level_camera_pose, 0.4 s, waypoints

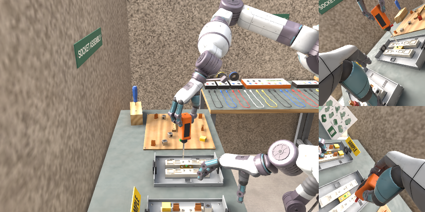R 98 502 968, -4 100 0, -86 -4 -50, 36, tips 27 30 153, 33 87 155, 8 84 154. L 203 621 708, -31 95 6, 80 30 -52, 119, tips 21 14 152, 30 -130 154, 6 -130 154. Base. Camera 1592, -1 41 91, 100 1 0
R525626492496600500414496450036t500500500i500500500m500500500 L551655427469595506580530448119t500500500i500500500m500500500 B500500500

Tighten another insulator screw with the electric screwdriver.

R529625492497600501403497476021t497523494i500487497m500490496
